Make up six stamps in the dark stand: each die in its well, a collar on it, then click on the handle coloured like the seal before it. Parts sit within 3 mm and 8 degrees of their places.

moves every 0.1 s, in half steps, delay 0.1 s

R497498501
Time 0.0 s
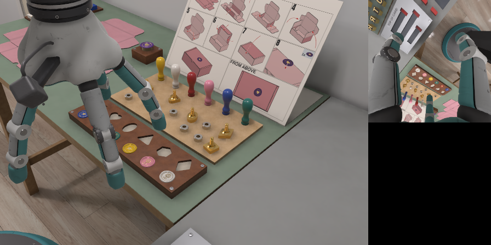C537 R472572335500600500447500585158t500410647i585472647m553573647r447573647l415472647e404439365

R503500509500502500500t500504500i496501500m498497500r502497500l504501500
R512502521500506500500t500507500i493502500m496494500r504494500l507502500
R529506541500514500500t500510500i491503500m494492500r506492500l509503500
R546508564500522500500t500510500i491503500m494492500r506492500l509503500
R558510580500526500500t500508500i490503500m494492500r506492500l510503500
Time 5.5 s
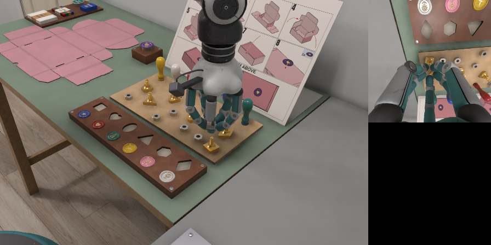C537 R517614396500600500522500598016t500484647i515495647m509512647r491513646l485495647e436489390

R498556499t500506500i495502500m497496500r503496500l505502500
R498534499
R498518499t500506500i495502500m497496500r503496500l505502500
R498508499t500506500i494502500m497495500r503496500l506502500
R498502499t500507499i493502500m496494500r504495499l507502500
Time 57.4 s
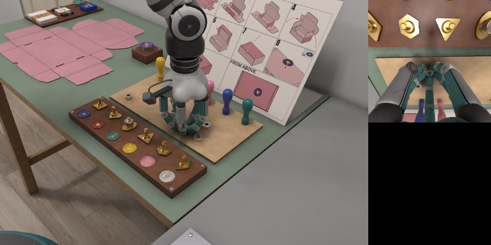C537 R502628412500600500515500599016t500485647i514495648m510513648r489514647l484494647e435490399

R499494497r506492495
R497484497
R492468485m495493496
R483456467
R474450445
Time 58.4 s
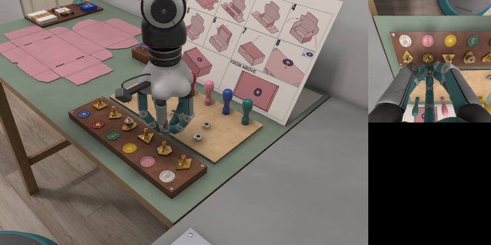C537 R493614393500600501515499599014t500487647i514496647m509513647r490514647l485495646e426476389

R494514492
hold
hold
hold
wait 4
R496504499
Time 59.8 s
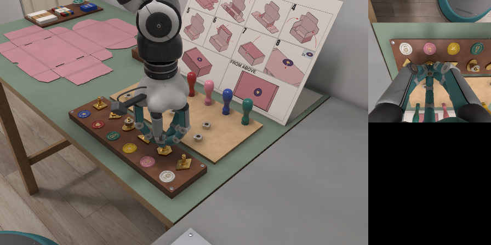C537 R491619390500600500515500599014t500487647i514496647m509513647r490514647l485495646e427477387

R498516499t500502499i498501499m498498499r502498499l502501499
R498512499t500499500i501500500m501500500r499500500l500499500
R498506499r499500500l499499500
Rt500499500m500501500r499500500
Ri501499500m500501500r500501500l499500500
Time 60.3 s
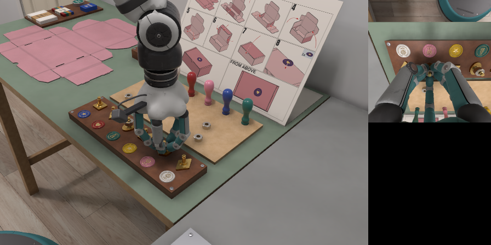C537 R491623390500600500515500599017t500485648i515495647m510514647r489515647l484494647e429480387

Rt500497499i503499499m502503499r498503499l497499499
Rt500492499i506498499m504505499r496505499l494498500
hold
Rm502502500r499502500l496499501
R498496499t500499500l499500500
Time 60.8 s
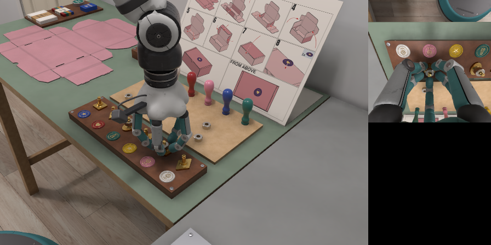C537 R491623390500600500515500599028t500479647i520494646m513518646r486519646l479493646e429480387

R498492499r501499500l501501500
R500484500
R503466503
R510454509
R534464526
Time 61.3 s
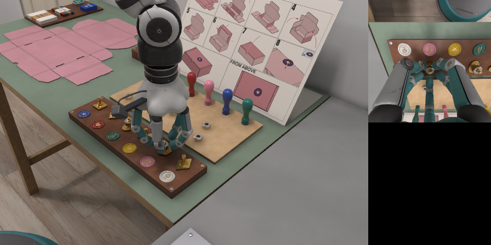C537 R492620391500600500515500599029t500477647i521493646m514518646r487518646l479493646e428478388

R558484542
R567506552m499500500
R562518548
R546516534
R529508520
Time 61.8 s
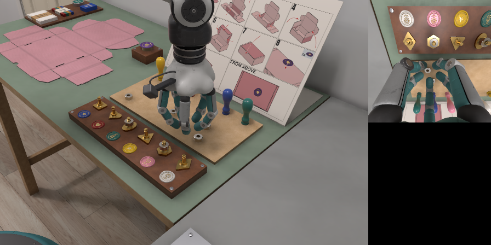C537 R506617401499600500515500599029t500477647i521493646m513518646r487518646l479493646e432484393

R511502510
R501500503
hold
hold
hold
R501520498
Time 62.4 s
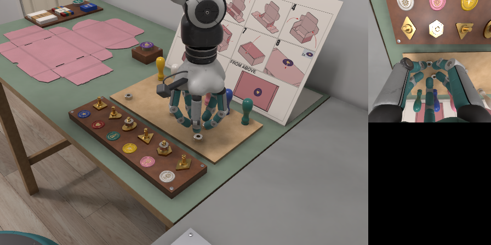C537 R510619404500600500515500599029t500477647i521493646m513518646r487518646l479493646e435487394

R501542498
R498546499
R498534499t500502500i499500500m500499500r501499500l501500500
R498520499t500505500i496501500m498496500r503496500l504501500
R498508499t500505500
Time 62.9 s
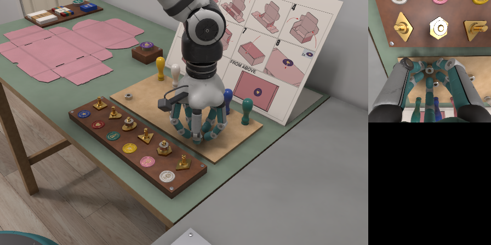C537 R510627404500600500515500599028t500478647i521493646m513518646r487518646l479493646e438493394

Rt500505500i496501500m497496500r503496500l505501500
Rt500505500i496501500m497496500r503496500l505501500
Rt500505500i496501500m497496500r503496500l505502500
Rt500502500i496502500m497496500r503496500l505502500
Rt500502498i498501499m498498498r502497498l503501498
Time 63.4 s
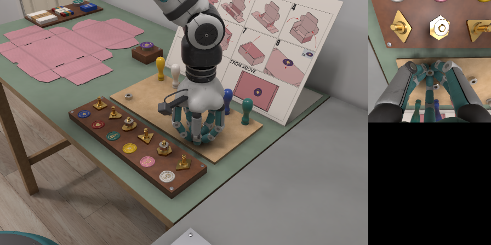C537 R510629404500600500515500599016t500485647i516495647m510514647r490513647l484495647e438494394

R498500499t500506496i494502496m495494495r505494495l507502495
Rt500507496i492502495m494493494r505493494l508503494
R498492499i493502496m495493496l508503496
R497484497r505493496
R493468483
